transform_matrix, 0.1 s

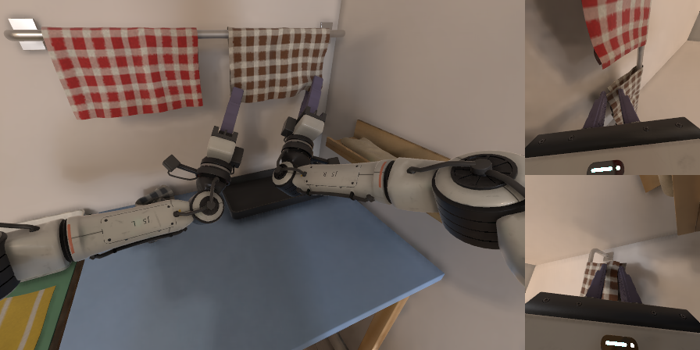R 773 -129 305, 78 -27 56, 62 25 -74, 28. L 703 61 293, 79 -19 59, -62 -25 74, 28. Base. Head 0 32. Camera 160 0 428, 85 0 -53, 0 -100 0
right matrix: -0.062 0.620 0.782 0.773 -0.929 0.251 -0.272 -0.129 -0.364 -0.744 0.560 0.305; gripper: 0.028
left matrix: -0.008 -0.618 0.786 0.703 0.949 -0.252 -0.188 0.061 0.314 0.745 0.589 0.293; gripper: 0.028
base: 0.000 0.000 0.000
head: 0.000 0.559

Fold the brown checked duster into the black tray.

right matrix: -0.062 0.619 0.783 0.773 -0.929 0.251 -0.271 -0.129 -0.364 -0.744 0.560 0.305; gripper: 0.025
left gripper: 0.025
head: 0.000 0.560
